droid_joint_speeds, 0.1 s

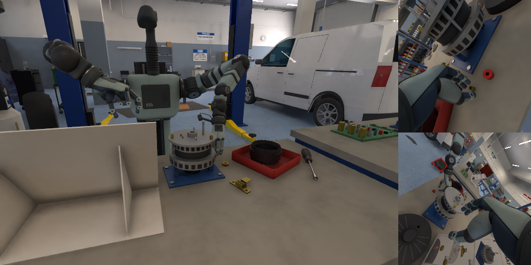R joints 135 35 43 77 8 -62 -83, 551 -139 242, 3 21 -98, 11 97 22, 53, tips 13 7 104, 20 72 105, 6 72 106, -8 34 55. L joints 135 47 33 126 31 16 -43, 469 196 27, 0 -1 -100, -94 34 0, 18, tips 13 -24 105, 18 -54 106, 3 -55 105, -11 -55 102. Torso joints 620. Base. Camera 1193 -116 384, -90 30 -33, 31 95 1

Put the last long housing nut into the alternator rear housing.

[0.00, 0.00, 0.00, 0.00, 0.00, 0.00, 0.00, 0.34, 0.000, 0.000, 0.000, 0.000, 0.000, 0.000, 0.000, 0.000, 0.000, 0.000, 0.000, 0.000, -0.18, -0.04, -0.02, -0.06, -0.13, 0.11, -0.07, 0.78, 0.000, 0.000, 0.000, 0.000, 0.000, 0.000, 0.000, 0.000, 0.000, 0.000, 0.000, 0.000, 0.000, 0.000, 0.000, 0.00]
